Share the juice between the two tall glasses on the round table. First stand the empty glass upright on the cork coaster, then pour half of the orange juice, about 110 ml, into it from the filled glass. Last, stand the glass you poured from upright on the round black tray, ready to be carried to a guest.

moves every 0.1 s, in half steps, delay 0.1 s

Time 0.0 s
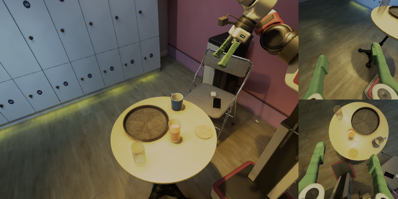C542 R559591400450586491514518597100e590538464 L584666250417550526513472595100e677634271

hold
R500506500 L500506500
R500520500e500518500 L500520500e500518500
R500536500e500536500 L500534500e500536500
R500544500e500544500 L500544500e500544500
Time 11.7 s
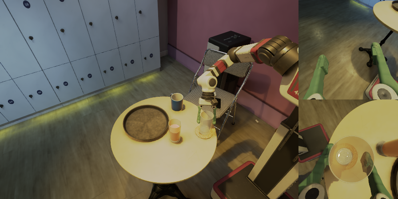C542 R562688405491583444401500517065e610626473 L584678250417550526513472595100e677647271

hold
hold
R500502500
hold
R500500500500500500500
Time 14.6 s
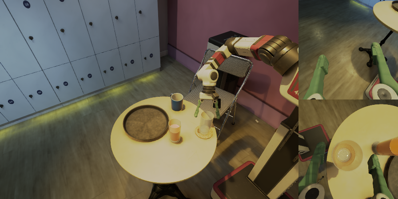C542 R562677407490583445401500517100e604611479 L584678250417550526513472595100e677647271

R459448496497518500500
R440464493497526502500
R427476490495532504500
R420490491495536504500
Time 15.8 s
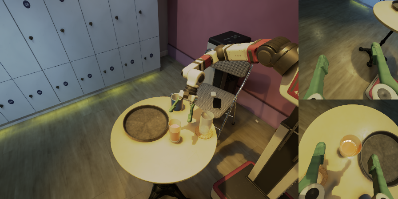C542 R524670403458578454427501568100e589620470 L584679250417550526513472595100e677647271

R498500501500502500500
hold
hold
R499508498
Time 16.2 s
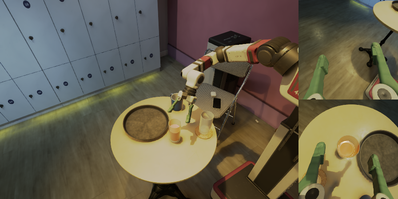C542 R523671403456578455429500570100e588621469 L584678250417550526513472595100e677647271

R495518496
R491534492
R489546489
R487556487
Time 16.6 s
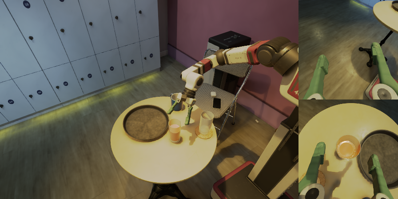C542 R521675402456578455429500570100e589627467 L584678250417550526513472595100e677647271

R487560487
R489560489
R489554489
R490546490
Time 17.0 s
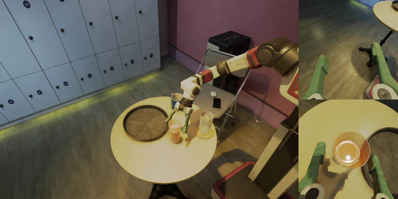C542 R519688399456578455428501570100e591639458 L584678250417550526513472595100e677647271

R492534493
R496526495
R498518497
R499508498
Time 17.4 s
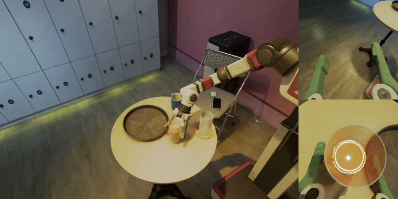C542 R517696397456578455428500570100e592644452 L584678250417550526513472595100e677647271

hold
R500500500
hold
R500500500500500500460
R500500500500500500460
R500500500500500500460
hold
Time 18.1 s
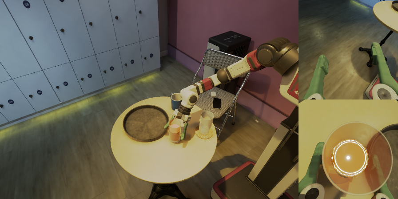C542 R517698397456578455429500570100e592645451 L584678250417550526513472595100e677647271

hold
R500500500500500500460
R500500500500500500467
hold
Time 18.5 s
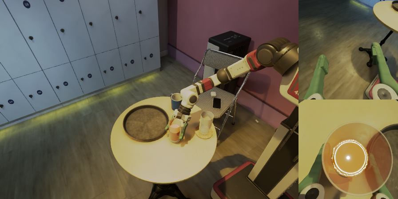C542 R517698397456578455429500570076e592645451 L584678250417550526513472595100e677647271

hold
hold
hold
hold
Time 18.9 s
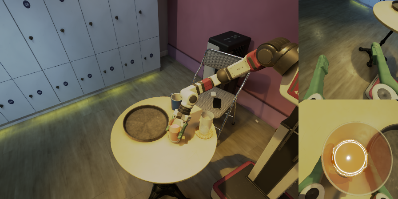C542 R517698397456578455429500570064e592645451 L584678250417550526513472595100e677647271

hold
hold
R500492500
R500482500
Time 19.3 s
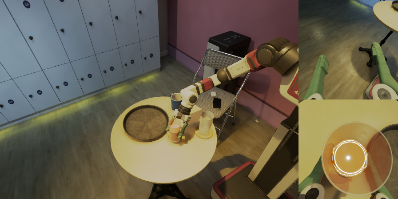C542 R517698397456578455429500570064e592645451 L584678250417550526513472595100e677647271

R500464500
R503448498
R511440489499500498500
R523442477498502497500
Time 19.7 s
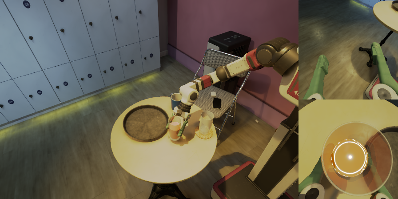C542 R517691397456578455429500570064e590642455 L584678250417550526513472595100e677647271

R538454464496504495500
R550468450494506492500
R559480439493508490500
R565484437493508490500
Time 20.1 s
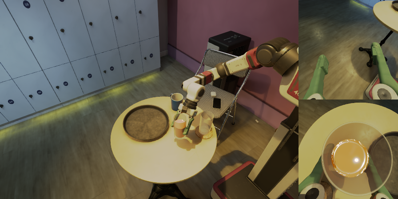C542 R524681389458578455431505572064e590640456 L584678250417550526513472595100e677647271

R569486442491508489500
R575488450490508487500
R582488465492508486500
R587490482492510486500
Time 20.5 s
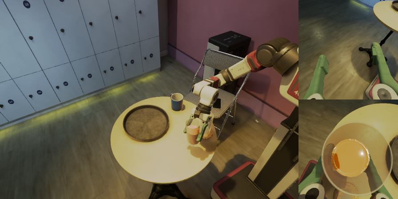C542 R539679377460579453437514577064e595647450 L584679250417550526513472595100e677647271

R590492502490510487500
R589494518490508487500
R584498534493508488500
R580498542493508488500
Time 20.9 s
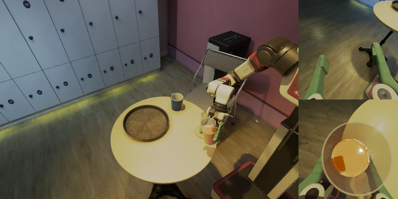C542 R558677376464579451445525580064e608649453 L584679250417550526513472595100e677647271

R577498544490506487500
R573498543488506484500
R554498534485506481500
R534496524484504479500
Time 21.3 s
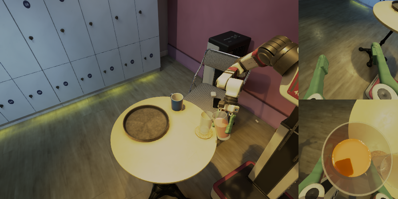C542 R575677386469579447453536581064e621636467 L584678250417550526513472595100e677647271

R514496515484502479500
R500496507483500481500
R498496504484500482500
R498496504487500487500
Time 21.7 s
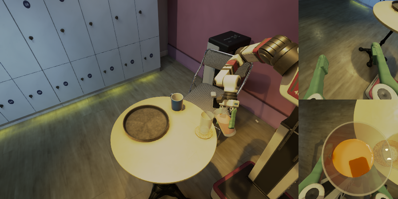C542 R579677389481576438461553576064e621626474 L584678250417550526513472595100e677647271

R498496501491500492500
R498496501494502495500
hold
hold
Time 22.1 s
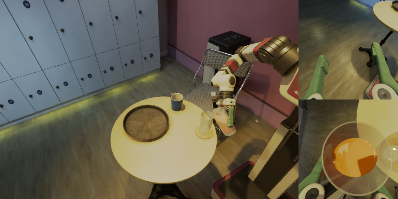C542 R578676390486572432466561572064e622626474 L584678250417550526513472595100e677647271

hold
hold
hold
R503498500
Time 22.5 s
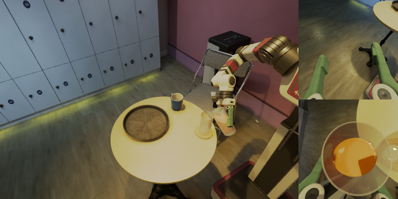C542 R578676390486572432466561572064e622626474 L584678250417550526513472595100e677647271

hold
hold
R502498499
hold
